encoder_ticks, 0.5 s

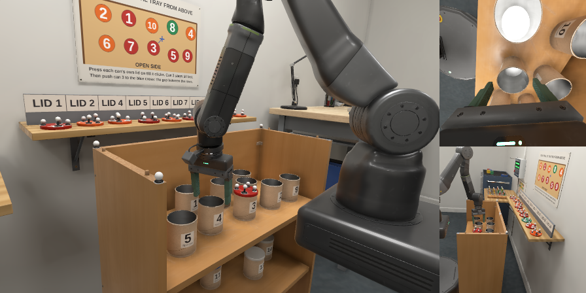R joints -32 48 114 -22 22 126, 419 118 102, 4 -14 -99, 96 29 0, 86. Torso joints 386. Base. Camera -37 589 390, 66 -72 -22, -73 -68 4
1682,2589,3343,1800,2300,3477,86,386,0,0,2048

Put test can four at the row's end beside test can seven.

1689,2642,3350,1733,2239,3537,86,386,0,0,2048
